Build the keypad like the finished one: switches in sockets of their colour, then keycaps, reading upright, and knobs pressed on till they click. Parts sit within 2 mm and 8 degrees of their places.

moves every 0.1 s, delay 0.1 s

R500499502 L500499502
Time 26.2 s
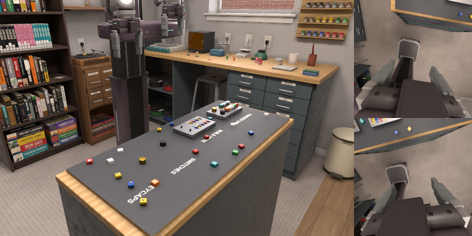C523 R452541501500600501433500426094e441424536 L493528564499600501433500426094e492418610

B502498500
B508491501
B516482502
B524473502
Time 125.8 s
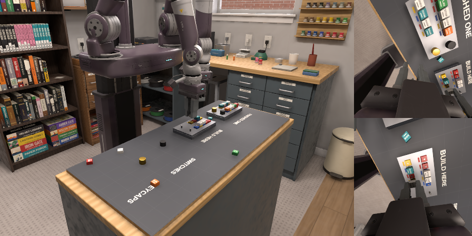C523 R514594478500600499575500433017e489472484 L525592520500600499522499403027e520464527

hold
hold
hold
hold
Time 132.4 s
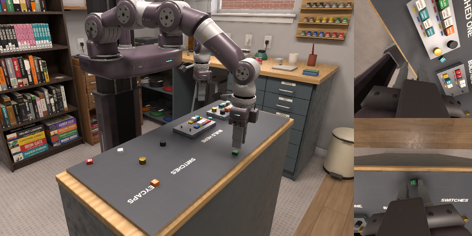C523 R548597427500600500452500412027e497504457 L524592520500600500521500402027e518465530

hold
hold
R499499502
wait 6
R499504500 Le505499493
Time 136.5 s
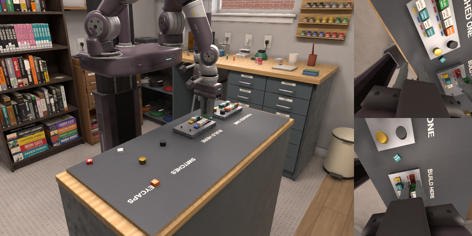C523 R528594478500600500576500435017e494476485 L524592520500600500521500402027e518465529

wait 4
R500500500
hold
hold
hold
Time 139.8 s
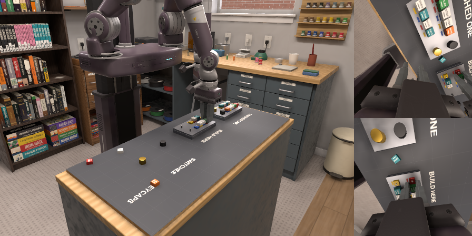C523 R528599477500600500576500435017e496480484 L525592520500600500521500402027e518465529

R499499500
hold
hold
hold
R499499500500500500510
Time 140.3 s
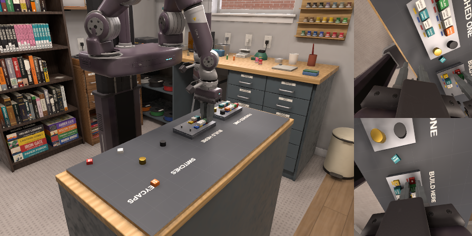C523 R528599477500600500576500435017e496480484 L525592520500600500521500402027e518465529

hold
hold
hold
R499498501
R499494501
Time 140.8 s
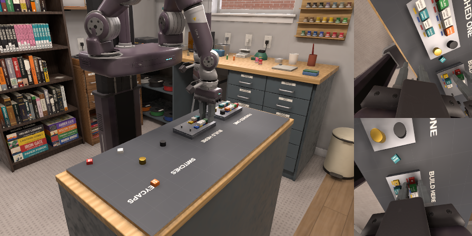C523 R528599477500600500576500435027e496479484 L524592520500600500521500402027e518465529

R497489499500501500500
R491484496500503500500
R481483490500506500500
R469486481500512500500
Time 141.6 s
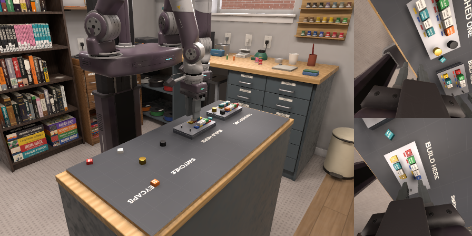C523 R508591464501600500556500417027e482468473 L524592520500600500521500402027e518465529

R439500462500524501500 L498499498
R440500462499523501500 L494499494
R439500462499523501500 L487499486499500500500
R438500462499524501500 L478499475
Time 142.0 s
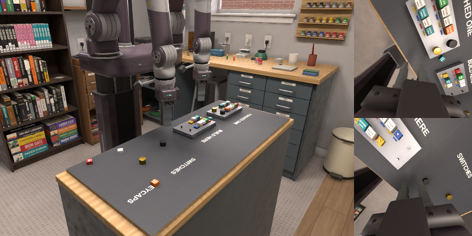C523 R484591448500600500526500403027e468466458 L523592518500600500521500402027e516465527

R438500462500524501500 L471500465498500501500
R438500461500524501500 L464500456
R438499462499523501500e473501485 L460499452498500501500e469503473
R437499462499523501500e452503479 L458498449498500501500e481503483
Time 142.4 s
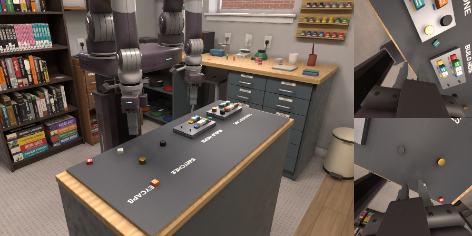C523 R459591433500600501492501400027e450466447 L511592503500600499521499402027e505466517

R438499462500524500500e471502489 L458498449497500501500e468507479
R439499462499524500500e454507484 L458498449e481504488
R437498462499524501500e473503490 L458499449497500501500e471511481
R438499463500523501500e459511486 L458499450e483507488
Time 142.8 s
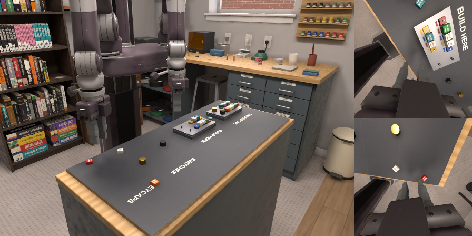C523 R435591417501600500459501409027e431468440 L494592481499600496521497402027e492470510

R439499462500523501500 L458499450497500501500e474517484
R438500462499524501500 L458499449e475520483
R439499463499524501500 L459499449497500501500
R439498463499523501500 L459499449
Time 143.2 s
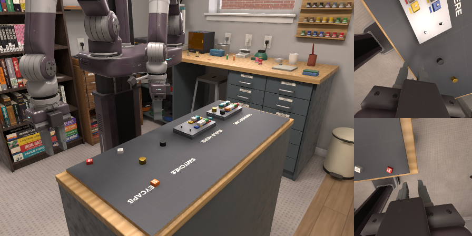C523 R410591400501600500431501427027e415474435 L477592460499600494521495402027e482478502

R440498464500523501500 L460499451497500501500
R442499465500523501500 L461501452497500501500
R446499468499521501500 L464504455497500501500
R455499473499517501500 L471509463
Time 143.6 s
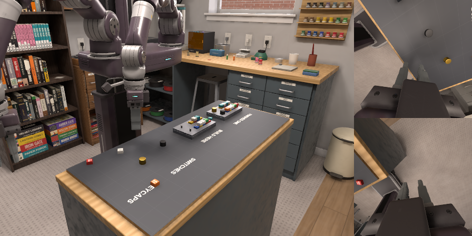C523 R386591385501600501412501453027e403485431 L461593439498600492521492402027e474492496

R466499480499513501500 L478512472498500501500
R478499487499509501500 L486511482
R488498493499505501500 L493507490
R495498498 L498503496
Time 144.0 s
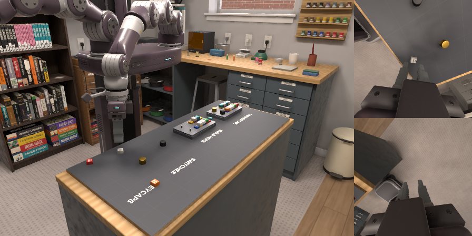C523 R375591378501600501405501467027e398492429 L453597429497600491521491403027e471504493

hold
hold
L500499502499500500500
R500499501
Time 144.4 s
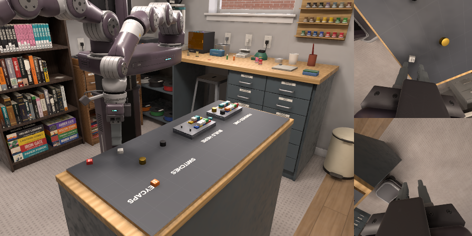C523 R373591377500600500405500469027e398493429 L452598428497599490521491403027e470507493

hold
hold
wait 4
R501498502 L501499503
L502499503
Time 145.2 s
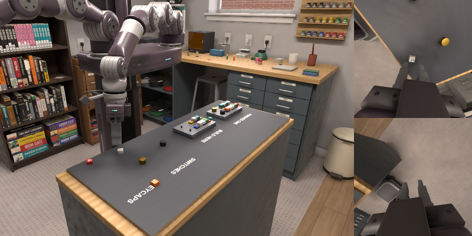C523 R373591377500600500405500469027e398493429 L452598428497599489521490403027e470506493

hold
hold
hold
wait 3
L501504502501500500500
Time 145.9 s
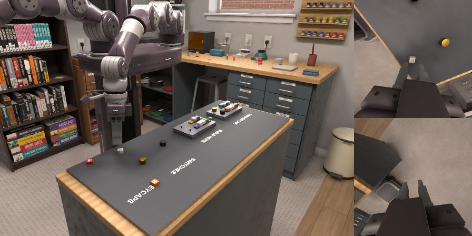C523 R373591377500600500405500469027e398493429 L453598428497599489521490403027e470506493

L501510503501501499500
L501516503
L500517501500501500500
L500513501
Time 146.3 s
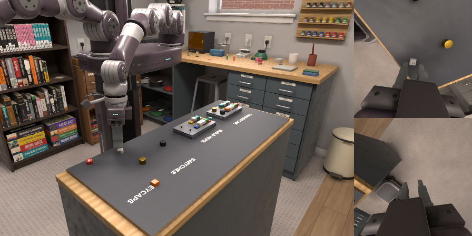C523 R373591377500600500405500469027e398493429 L453603429498600491520491402027e470512493

L500508501
hold
hold
hold
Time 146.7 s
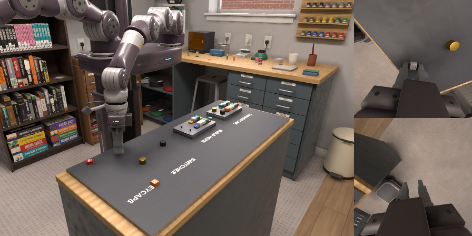C523 R373591377500600500405500469027e398493429 L453606428498600491519492402027e470515493

hold
hold
L501499502500500500473
hold
hold
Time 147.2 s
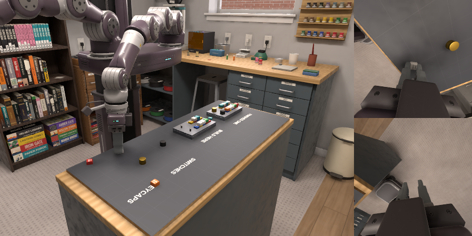C523 R373591377500600500405500469027e398493429 L453606429498600491519492402017e470515493

hold
R502499502 L500495502
R506499505 L500489502
R513499509 L503482504500503500500
R522498513 L508477509500508499500
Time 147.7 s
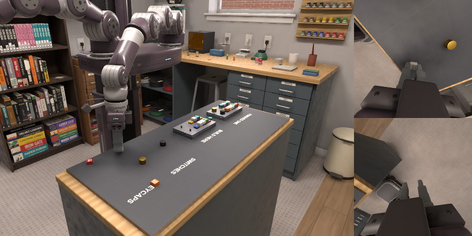C523 R376591378500600500405500469027e399491429 L453603429497600491518491402017e471510493

R530498517 L517476516501516498500
R536498520 L528482525501527497500
R539499522 L539489534502537496500
R539499522 L546495540503545495500
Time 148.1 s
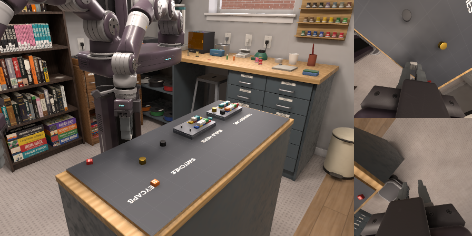C523 R390591386499600500405499469027e406482431 L464595438498600492482491402017e476493496

R539499522 L550499543503550495500
R539498522 L552500544503551495500
R539499522 L553500545503552495500
R539499522 L553500546504552496500
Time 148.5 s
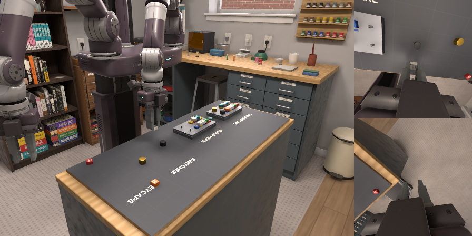C523 R406591395499600500405499469027e415475434 L484595455499600495421497438017e487481500

R539499522 L552500545504552496500
R539499522 L552500544504551497500
R539500522 L551500544504551497500
R538502521 L549499543504549498500
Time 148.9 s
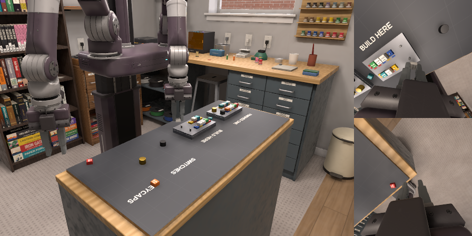C523 R422591404499600500405499469027e425471436 L505595473501600500400501507017e500475506

R533506519 L544499538504544498500
R527510515 L537500532503537498500
R520512512 L527500523503527499500
R513511508 L518499515502518499500
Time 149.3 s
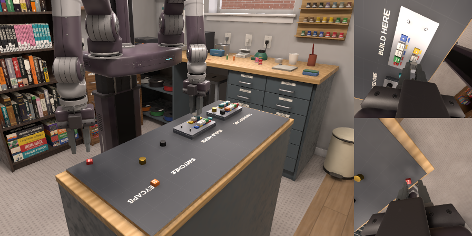C523 R434595410499600500405499469027e433472437 L520595486502600502418500557017e511472511

R506507505500500499500 L510499508501510499500
L504500505
R500499501
hold
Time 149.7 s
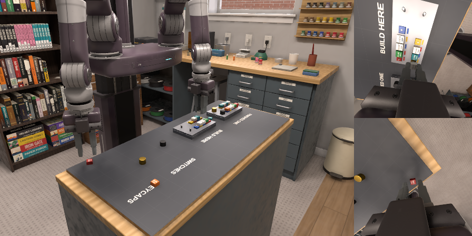C523 R435597411500600500405500469027e434474436 L523595488503600503423500564017e512472512

hold
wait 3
R501504501 L500501501
R501509501 L500503501
R501515501 L500506501
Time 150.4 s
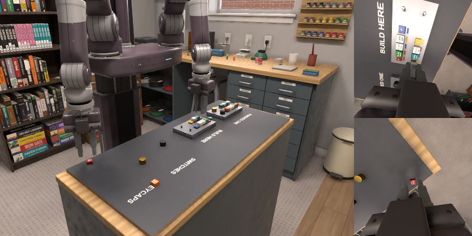C523 R435598411500600500405500469027e434476435 L523595488503600503423500564017e512473511

R500517501 L500508501
R500514502 L500508500
R499508502 L500507501
R500503501
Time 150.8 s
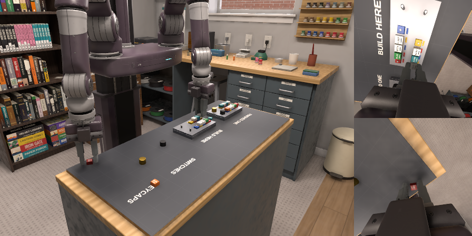C523 R436605411500600500405500469027e434481432 L523599488503600503423500564017e513475510

R500500501 L500502501
hold
hold
L500504502
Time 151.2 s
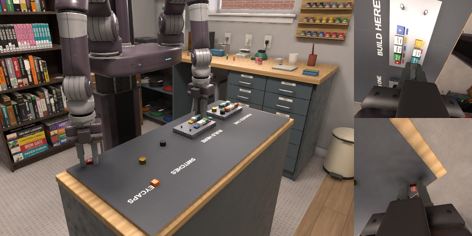C523 R435605411500600500405500469027e434481432 L523599488503600503423500564017e513476510

L500507502
L500508502
L500509501
L500510501
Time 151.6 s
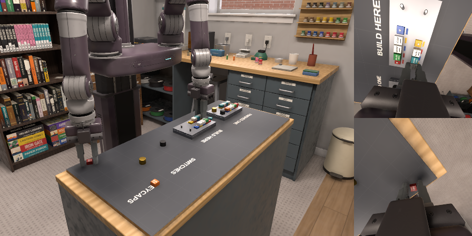C523 R435605411500600500405500469027e434481432 L523599488503600503423501563017e513476510

hold
L501505502
L501501502
L501500502
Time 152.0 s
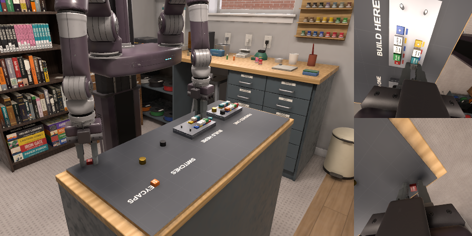C523 R435605411500600500405500469027e434481432 L523599488503600503423500564017e513476510

hold
hold
L500499502
L500499502500500500500
hold
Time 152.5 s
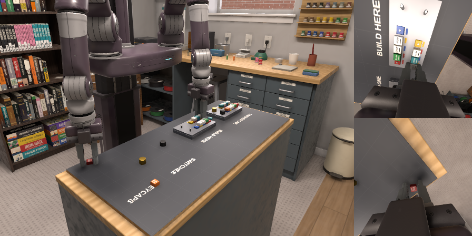C523 R435605411500600500405500469027e434481432 L523599488503600503423500564017e513476510

hold
hold
hold
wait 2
R500499501500500500473 L500499501500500500510
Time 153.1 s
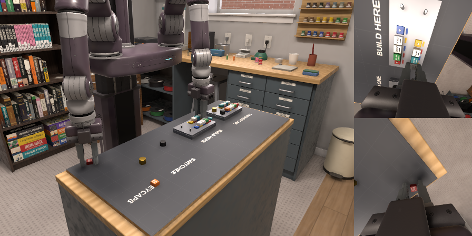C523 R435605411500600500405500469027e434481432 L523599488503600503423500564017e513476510

L500499501500500500506
hold
hold
hold
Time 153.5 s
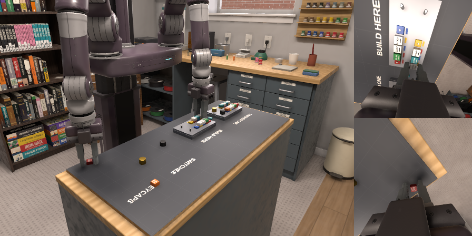C523 R435605411500600500405500469027e434481432 L523599488503600503423500564023e513475510

hold
hold
R500495502 L500497502
R500489502 L500494502
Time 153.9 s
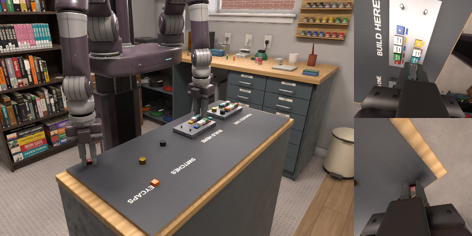C523 R435605411500600500405500469017e434481433 L523599488503600503423500564023e513475510

R503481504500498500500 L502488503500502500500
R509475508500495500500 L504484505500505500500
R519476515500488500500 L508484510500510500500
R530483523500481500500 L513489516500515501500
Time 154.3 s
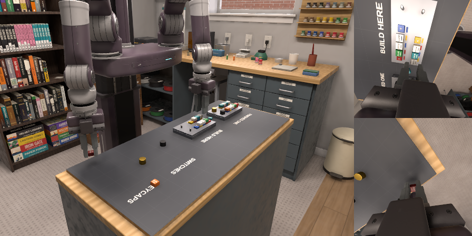C523 R439596414500600500408500461017e437473437 L524593490503600503428500569023e513470513

R542491530500474500500 L518493520500521501500
R550496536500469500500 L522497523500525501500
R554499539501466500500 L523499525500527501500
R555500541501466499500 L523500526500528501500
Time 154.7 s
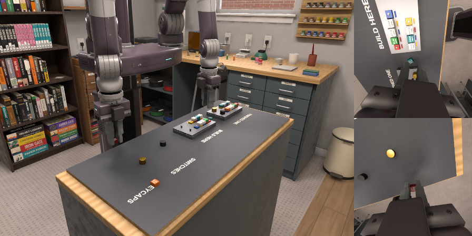C523 R458594427499600500432499427017e452469445 L533592499501600501455499589023e521468518

R555500540501466499500 L523500526500528500500
R555500541500466499500 L523499525500528500500
R555499541500465499500 L522499525500527500500
R555499542501465499500 L522499525500527500500
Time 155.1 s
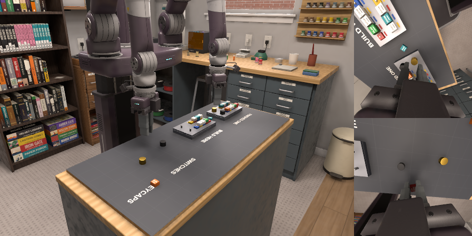C523 R480594443499600499474499404017e469468457 L542592509501600500492500600023e529467525

R555500541501466499500 L519500522500524500500
R554500540501466499500 L515500517500519500500
R555500540501466499500 L510499513500514500500
R555500541501465499500 L507499509500509500500
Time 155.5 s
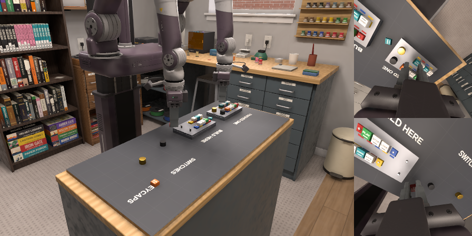C523 R502594460499600499522500403017e482470471 L549592516500600500521500598023e534466530

R553499540501466499500 L503499504500505500500
R552499539501467499500
R545500533501472499500 L499499501
R537500528500476499500
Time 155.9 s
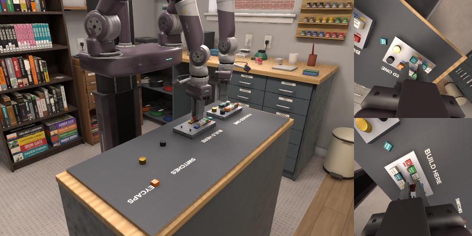C523 R523594475499600500563500422017e492474483 L550592518500600500525500597023e535466531

R527500520500483499500 L499499500
R517500513500489499500
R509499506501494499500
R503499502
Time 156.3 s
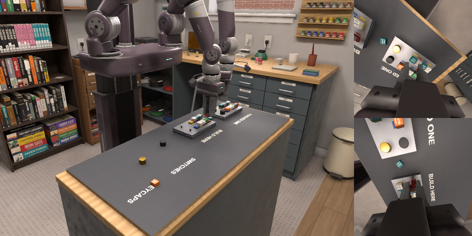C523 R531594482500600500576500435017e495477487 L550592518500600500525500597023e535466531

hold
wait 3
R498500499 L498499499
L497499499
hold
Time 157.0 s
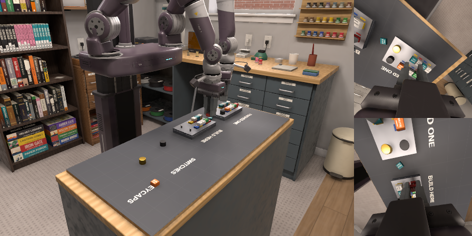C523 R531594481500600500576500435017e495477487 L550592517500600500525500597023e535466530

hold
L499500500
hold
hold
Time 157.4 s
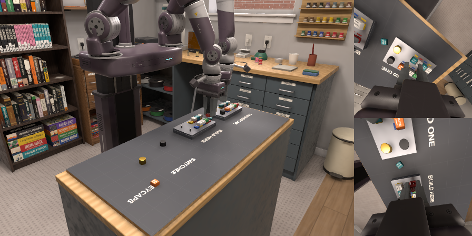C523 R531594481500600500576500435017e495477487 L550592517500600500525500597023e535467530

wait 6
R499501500
R499503500
R498506500
R498508500
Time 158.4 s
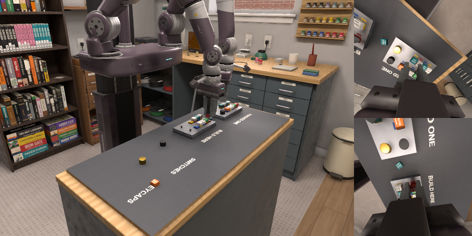C523 R531596481500600500576500435017e495478487 L550592517500600500525500597023e535467530

R499508500
R499507501
hold
hold
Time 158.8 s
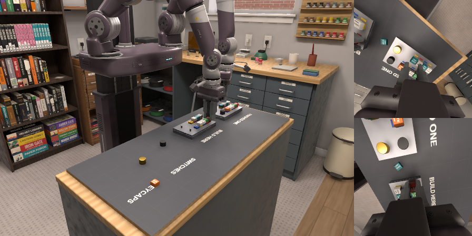C523 R531598481500600500576500435017e496480487 L550592517500600500525500597023e535467530

R499504500 L499499500
R499506500
R499508500
R499509500500500500500
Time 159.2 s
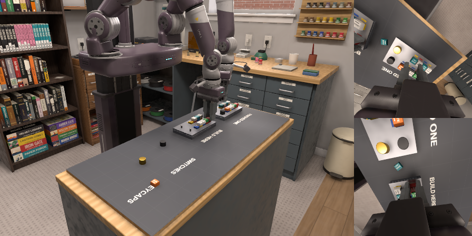C523 R531599481500600500576500435017e497481487 L549592517500600500525500597023e535467530

R499509500
hold
R499505500
R499501500
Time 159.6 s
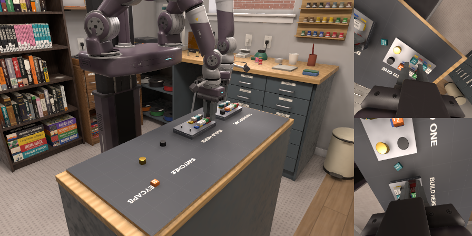C523 R531599481500600499576500435017e497481487 L549592517500600500525500597023e535467530

hold
R499501500
hold
hold
